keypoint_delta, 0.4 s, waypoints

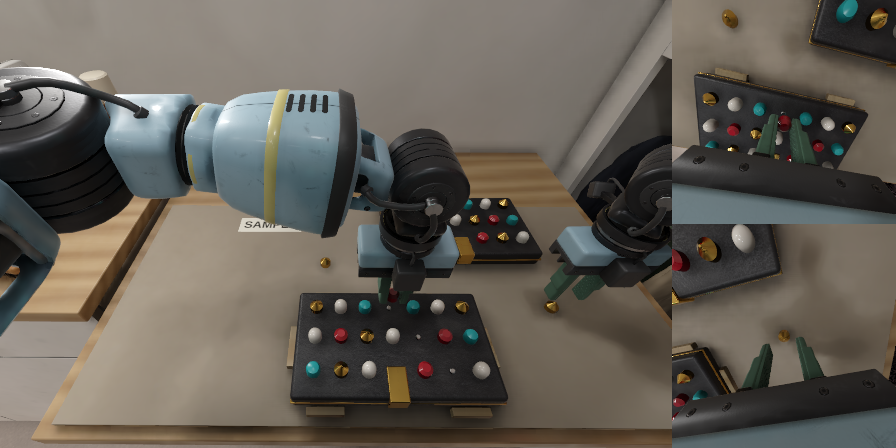R 357 411 256, 0 100 0, 100 0 1, 34. L 82 387 236, 0 100 0, 100 0 -1, 18. Base. Head 0 46. Camera 475, 0 72 70, 100 0 0

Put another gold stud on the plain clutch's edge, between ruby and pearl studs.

R499535500501500499501500499 L500528499481500499517500499 B500500500
